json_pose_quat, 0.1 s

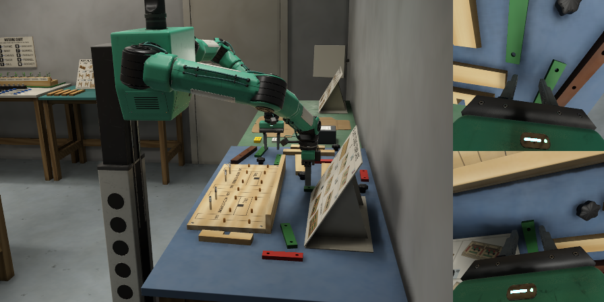R 580 72 41, 1 -4 -100, -1 100 -4, 46. L 402 516 39, 0 -1 -100, -100 -1 0, 46. Base. Camera 617 -1685 681, -18 94 -29, 98 18 -3
{"right": {"position": [0.580, 0.072, 0.041], "rotation": [0.003, -0.003, 1.000, -0.021], "gripper": 0.046}, "left": {"position": [0.402, 0.516, 0.039], "rotation": [0.005, 0.709, -0.705, 0.006], "gripper": 0.046}, "base": [0.000, 0.000, 0.000]}

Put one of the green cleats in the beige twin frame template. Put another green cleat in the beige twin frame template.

{"right": {"rotation": [0.003, -0.004, 1.000, -0.021]}, "left": {"position": [0.394, 0.515, 0.039], "rotation": [0.003, 0.700, -0.714, 0.002], "gripper": 0.040}}
